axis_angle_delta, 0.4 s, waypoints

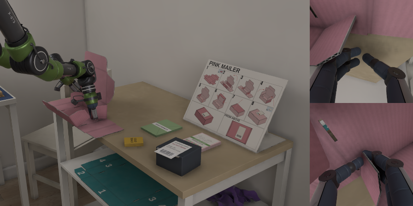R 573 -14 819, 29 26 -92, 35 87 35, 0, tips 0 -3 141, 12 9 147, -12 9 147. L 672 260 831, 53 -27 -80, 19 96 -20, 3, tips 0 11 146, 12 -9 147, -12 -10 146. Base. Camera -295 -1386 1481, 63 70 -35, 74 -67 0

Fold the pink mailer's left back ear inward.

right position: 0.0 0.1 -1.0; rotation: -0.53 0.85 0.06 0.6; gripper: 0.0; thumb: 0.0 1.2 -0.5; index: 0.0 -1.8 -0.8; middle: 0.0 -1.6 -0.6
left position: -6.6 -1.7 0.6; rotation: -0.30 0.93 -0.21 10.1; gripper: 0.3; thumb: 0.0 0.1 0.0; index: 0.0 0.0 0.0; middle: 0.0 0.0 0.0
base: 0.0 0.0 0.0
